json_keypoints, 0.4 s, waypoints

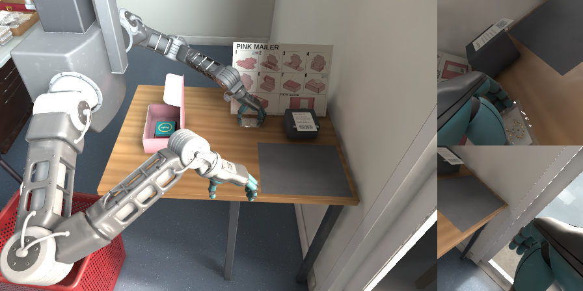R 450 -310 194, 0 0 -100, 98 21 0, 81, tips 15 -1 124, 21 95 125, 4 95 125, -12 96 121. L 533 205 15, -2 0 -100, -100 3 2, 68, tips 15 -6 124, 21 -86 125, 4 -91 125, -13 -86 121. Base. Camera 424 -818 861, -1 72 -70, 100 4 2
{"right": {"points": [450.2, -309.8, 314.1, 401.1, -320.2, 194.0, 499.8, -299.4, 194.2], "thumb": [14.5, -1.2, 124.2], "index": [20.9, 94.8, 125.1], "middle": [3.5, 94.7, 124.9], "ring": [-12.0, 95.9, 121.5]}, "left": {"points": [535.4, 204.5, 135.5, 489.5, 206.2, 16.2, 577.2, 203.1, 14.7], "thumb": [15.2, -5.8, 124.2], "index": [21.0, -86.2, 125.0], "middle": [4.2, -91.0, 125.2], "ring": [-12.7, -85.6, 121.5]}, "base": [0.0, 0.0, 0.000]}

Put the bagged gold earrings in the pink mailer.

{"right": {"points": [449.7, -310.0, 313.8, 400.6, -320.5, 193.7, 499.2, -299.7, 193.9], "index": [20.9, 94.7, 125.1], "middle": [3.5, 94.5, 124.9], "ring": [-12.0, 95.7, 121.5]}, "left": {"points": [536.2, 205.6, 170.7, 498.4, 207.0, 51.2, 570.5, 204.5, 50.2], "thumb": [15.4, -14.9, 124.1], "index": [20.4, -78.7, 125.0], "middle": [4.2, -89.4, 125.5], "ring": [-12.6, -84.0, 121.4]}, "base": [-0.2, 0.0, 0.000]}
